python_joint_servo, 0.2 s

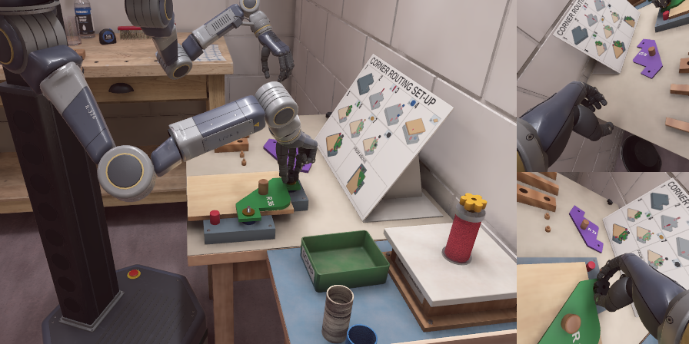R joints 12 50 -53 73 61 -75 -37, 517 35 71, -1 -1 -100, 23 97 -1, 28, tips 13 24 124, 24 66 125, 6 68 126, -10 40 66, -21 39 60. L joints 100 50 -51 94 74 -96 -43, 344 505 152, 0 0 -100, -95 32 -1, 37, tips 15 -21 124, 21 -73 125, 4 -73 125, -13 -73 122, -28 -75 109. Torso joints 572. Base. Camera 707 -834 572, -26 83 -49, 95 30 2
right.servo_j([0.211, 0.871, -0.925, 1.273, 1.064, -1.311, -0.646])
right.gripper.move(0.028)
right.move_thumb(0.013, 0.024, 0.124)
right.move_index(0.024, 0.066, 0.125)
right.move_middle(0.006, 0.068, 0.126)
right.move_ring(-0.010, 0.040, 0.066)
right.move_little(-0.021, 0.039, 0.060)
left.servo_j([1.750, 0.875, -0.896, 1.639, 1.288, -1.674, -0.754])
left.gripper.move(0.037)
left.move_thumb(0.015, -0.021, 0.124)
left.move_index(0.021, -0.073, 0.125)
left.move_middle(0.004, -0.073, 0.125)
left.move_ring(-0.013, -0.073, 0.122)
left.move_little(-0.028, -0.075, 0.109)
torso.move(0.572)
base.move(0.000, 0.000, 0.000)

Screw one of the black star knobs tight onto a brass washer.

right.servo_j([0.237, 0.792, -0.975, 1.440, 0.754, -1.244, -0.142])
right.gripper.move(0.010)
right.move_thumb(0.020, 0.063, 0.109)
right.move_index(0.022, 0.048, 0.119)
right.move_middle(0.005, 0.046, 0.117)
right.move_ring(-0.010, 0.040, 0.063)
right.move_little(-0.020, 0.039, 0.057)
left.servo_j([1.748, 0.876, -0.896, 1.638, 1.288, -1.673, -0.753])
